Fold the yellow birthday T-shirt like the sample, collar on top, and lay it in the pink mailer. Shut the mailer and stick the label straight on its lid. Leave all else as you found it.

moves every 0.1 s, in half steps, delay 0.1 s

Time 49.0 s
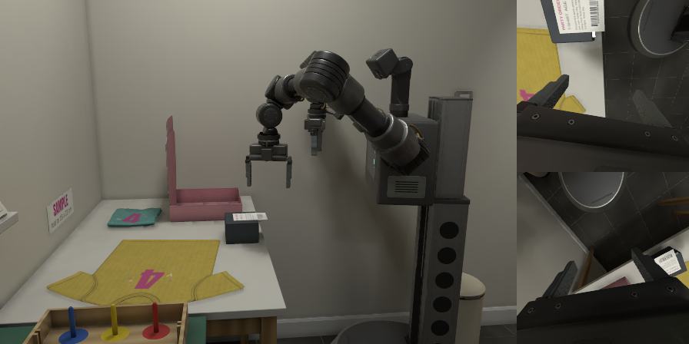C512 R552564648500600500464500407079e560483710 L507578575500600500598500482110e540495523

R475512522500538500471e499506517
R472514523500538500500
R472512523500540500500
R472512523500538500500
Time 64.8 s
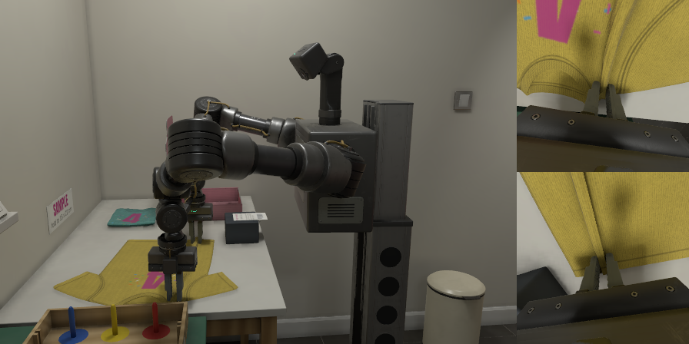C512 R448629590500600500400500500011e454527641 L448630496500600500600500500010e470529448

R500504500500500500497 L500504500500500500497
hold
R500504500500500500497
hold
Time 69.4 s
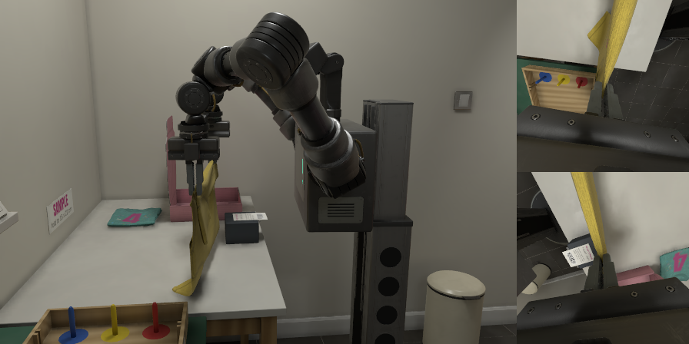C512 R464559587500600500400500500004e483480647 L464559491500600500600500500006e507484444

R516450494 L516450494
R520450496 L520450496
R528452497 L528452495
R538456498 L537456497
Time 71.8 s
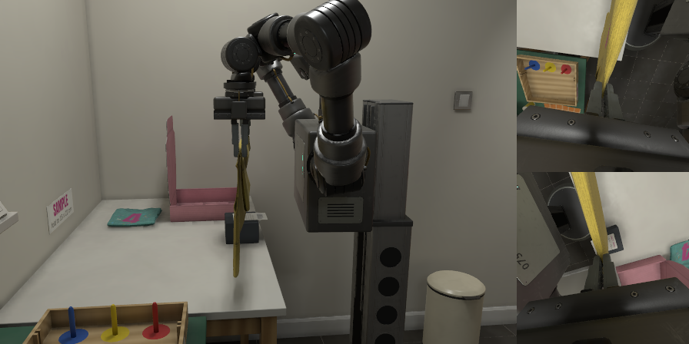C512 R490539585500600500400500500004e500469651 L489539490500600500600500500006e530478440

hold
hold
hold
hold
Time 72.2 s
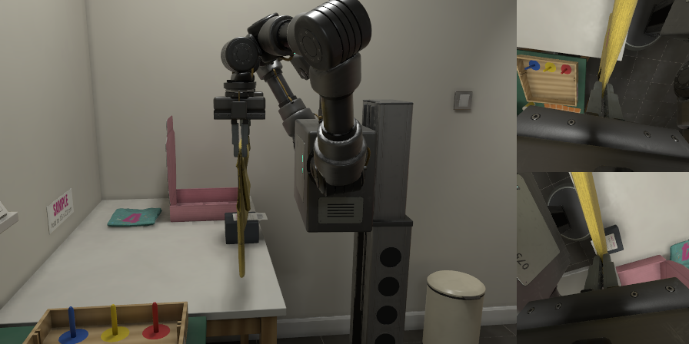C512 R490539585500600500400500500004e500469651 L489539490500600500600500500006e530478440

hold
hold
hold
hold
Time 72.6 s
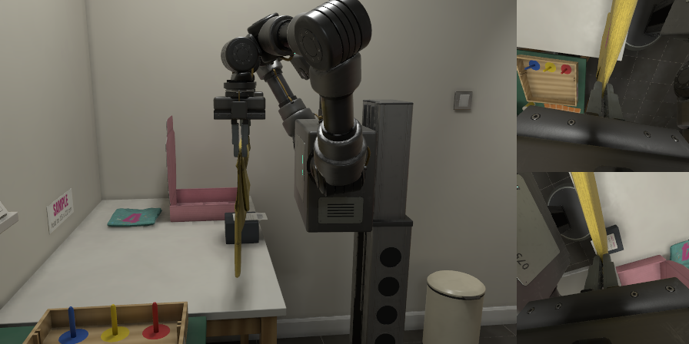C512 R490539585500600500400500500004e500469651 L489539490500600500600500500006e530478440

hold
hold
hold
hold
hold
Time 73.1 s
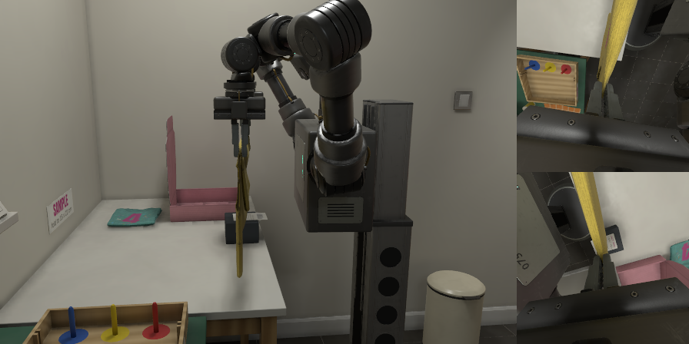C512 R490539585500600500400500500004e500469651 L489539490500600500600500500006e530478440

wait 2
R489516500 L491516500
R478532501 L479532502
R470542499 L470542499
R467542500 L465542500
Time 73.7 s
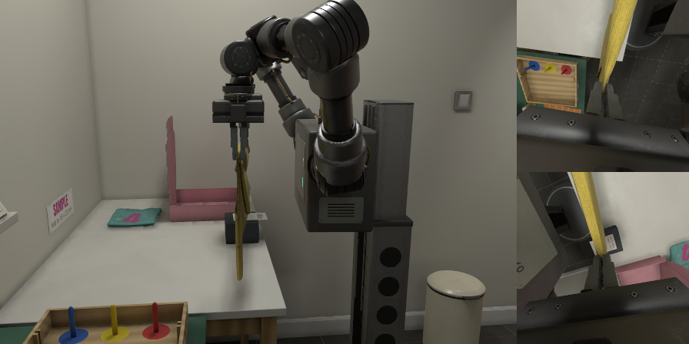C512 R488542585500600500400500500004e497471651 L488542490500600500600500500006e528479440

R462542501 L462542501
R460544502 L460544502
R456546500 L456546500
R452548500 L452546500
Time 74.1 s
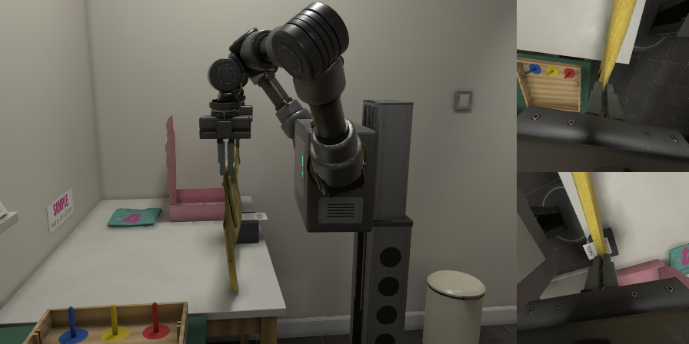C512 R480550585500600500400500500004e490475649 L480550490500600500600500500006e520482439

R452546500 L452546500e459512508
R452546500 L452546500
R453546501 L453546501
R453546501 L453546501
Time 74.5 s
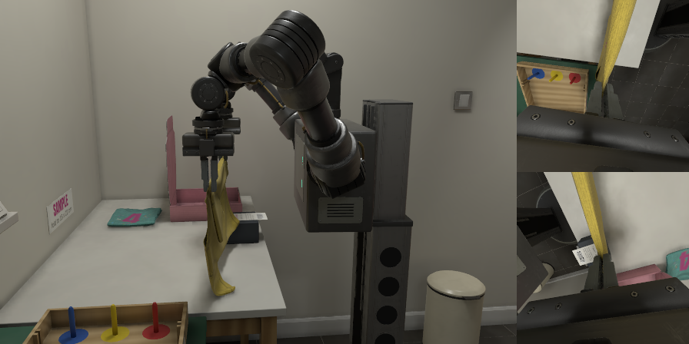C512 R471560585500600500400500500004e483481647 L471560490500600500600500500006e511485441

R453546501 L454546499
R453548501 L452546498
R453546501e474526488 L454546499
R453546501e475526487 L453546501
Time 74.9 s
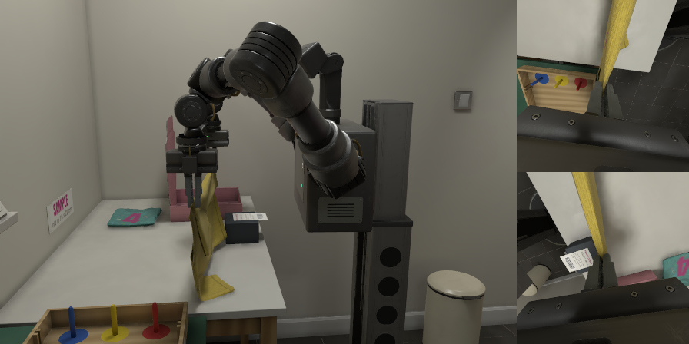C512 R461569585500600500400500500004e476487646 L461569490500600500600500500006e501489442

R453546501e475528487 L453546501
R452548500 L452546500
R452548500 L452546500
R451546502 L451546502e460522519
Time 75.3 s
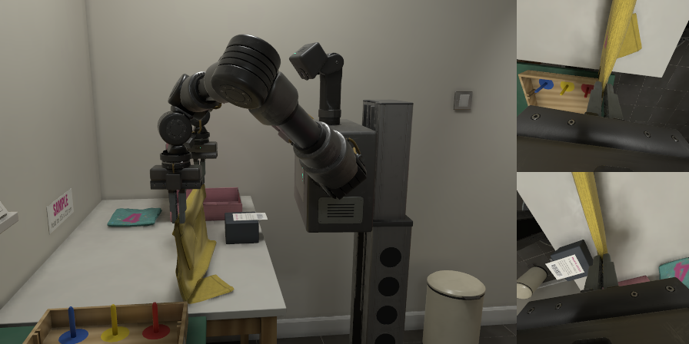C512 R452579585500600500400500500004e471493643 L452579490500600500600500500006e493494445

R451546502 L451548502e460522521
R451546502 L450546499
R450548499 L450546499
R450548499 L450546499e457546512
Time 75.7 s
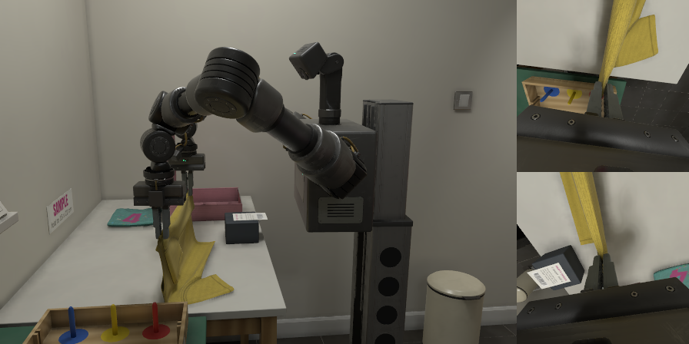C512 R441589585500600500400500500004e464501639 L441589490500600500600500500006e483501450

R451546502 L451548502e457548512
R451546502 L451548502
R451546502 L451546502
R451546502 L451546502
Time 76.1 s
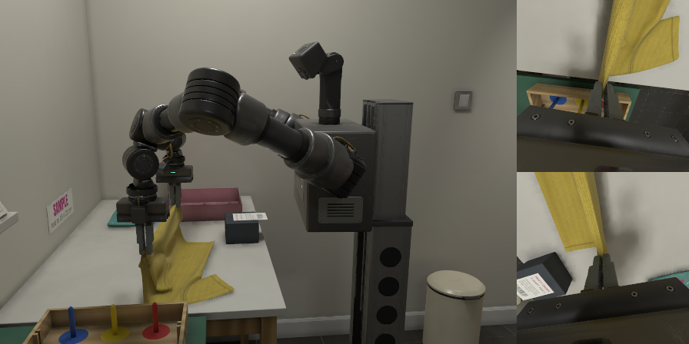C512 R432598585500600500400500500004e461507637 L432598490500600501600500500006e476507452

R449546501 L449546501e464546521
R450548499 L450546499e464550521
R450548499 L450548499
R451546502 L452548500
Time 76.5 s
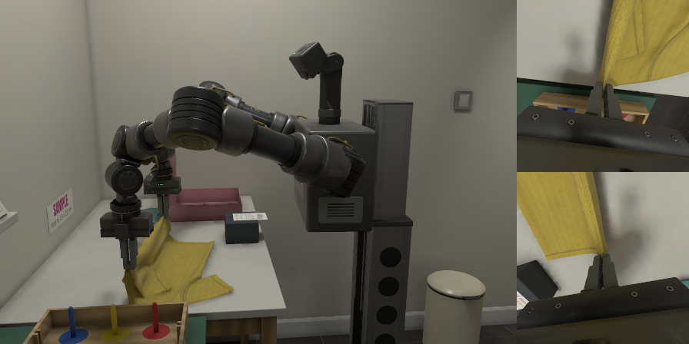C512 R421608585500600500400500500004e456516630 L421608490500600500600500500006e467518458

R453546503 L452546500
R453544501 L451544502
R456538500 L456538500e473546530
R462530501 L462530501
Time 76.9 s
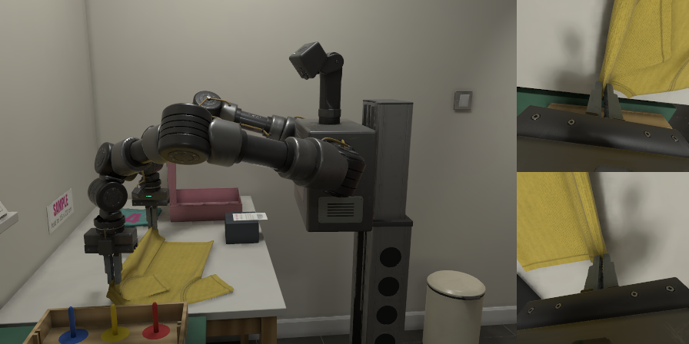C512 R412617586500600500400500500004e454523626 L412617491500600500600500500006e463524463

R467526500 L467524500
R467522500e494538475 L467522500
R467524500e494540473 L469524501
R467524500e495542472 L468524499
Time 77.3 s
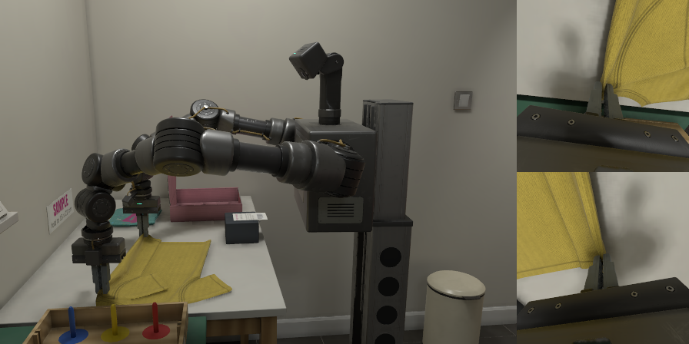C512 R405622586500600500400500500004e453530620 L405622491500600501600500500006e459531469

R472522498e497538472 L471520500
R480516500e499534478 L478516499
R488508501 L488508501
hold
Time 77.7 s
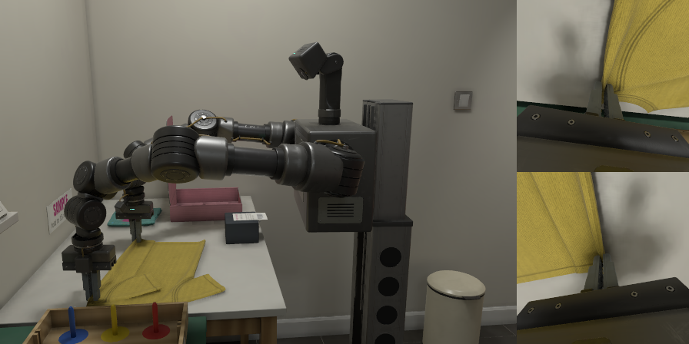C512 R399627586500600500400500500004e452539615 L399627491500600501600500500006e456536475

hold
hold
hold
hold
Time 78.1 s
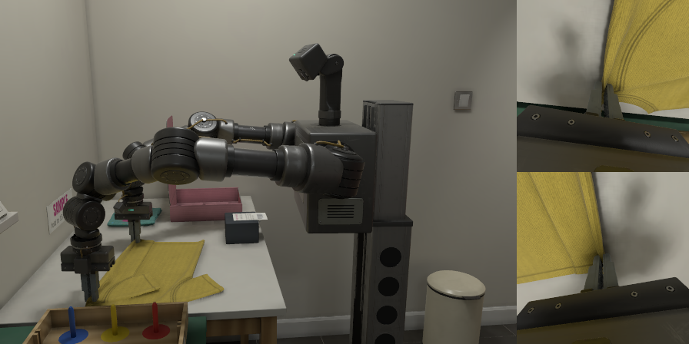C512 R399627586500600500400500500004e453539614 L399627491500600500600500500006e456536476

R500500500
R500500500500500500536 L500500500500500500534
hold
hold
hold
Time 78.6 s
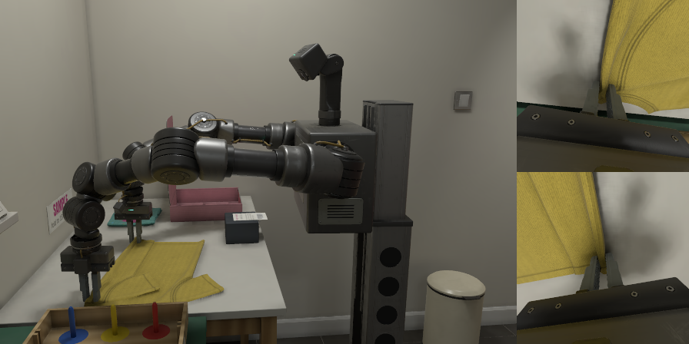C512 R399627586500600500400500500020e453539614 L398627491500600500600500500021e456536476

hold
hold
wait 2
R496486500 L496486500
R491472500 L491472500
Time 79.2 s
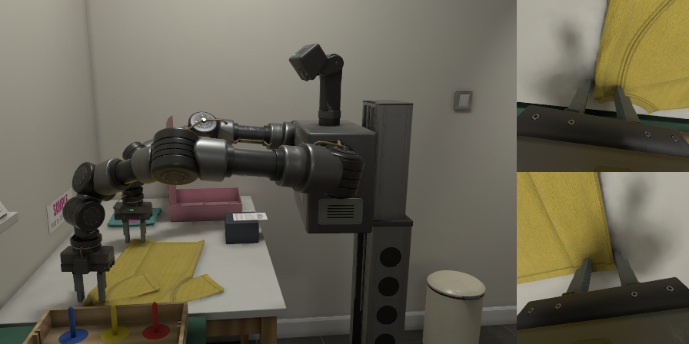C512 R399627586500600500400500500040e453538614 L398627491500600500600500500040e456536476

R488464501 L488464501
R491462500 L491462500
R500454500 L503454499
R513444499 L513444499
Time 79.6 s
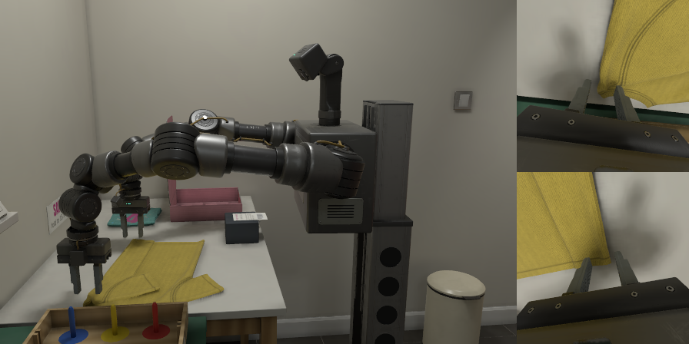C512 R397621586500600500400500500040e453536612 L397621491500600500600500500040e456533478

R522438499 L522438499
R528436502 L528436502
R547444499 L546442505
R567450497 L567452508
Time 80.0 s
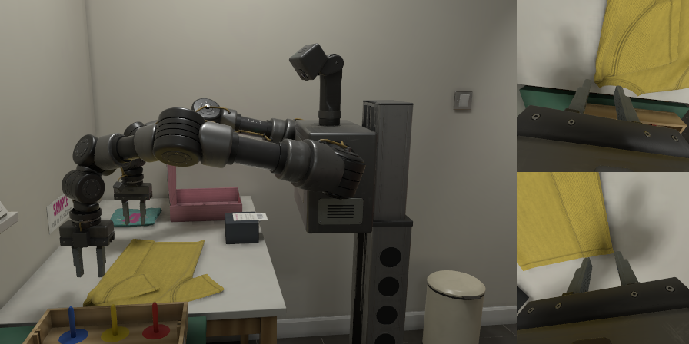C512 R400609586500600500400500500040e455526616 L400609491500600500600500500040e459525474

R579454496 L579454509
R580452497 L581452510e542448446
R580454497e521442547 L580454512e542448455
R580454497 L582456513e540454459
